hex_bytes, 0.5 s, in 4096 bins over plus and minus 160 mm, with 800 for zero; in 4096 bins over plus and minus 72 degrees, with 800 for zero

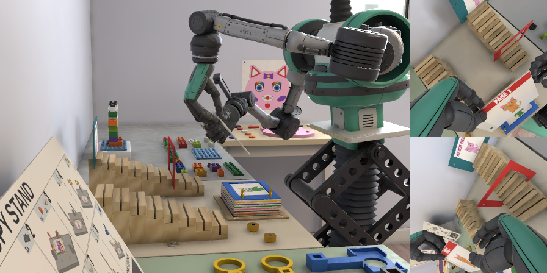R 40 185 1276, 7 -8 -99, -75 65 -10, 15, tips 15 32 125, 21 62 125, 4 62 126, -12 62 122, -28 64 109. L 31 151 1128, 59 79 16, 80 -60 -2, 0, tips 15 -40 124, 21 -54 126, 5 -53 124, -12 -51 122, -27 -50 109. Base. Camera 391, 0 17 98, 100 -1 0

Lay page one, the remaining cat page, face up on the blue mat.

80F7E49467E17F3801FC97FF86B8008017B88018007988028007AF8017FF7AA801800800800800800800FE87ED7F9801800800800800800800800800800800800800800800800
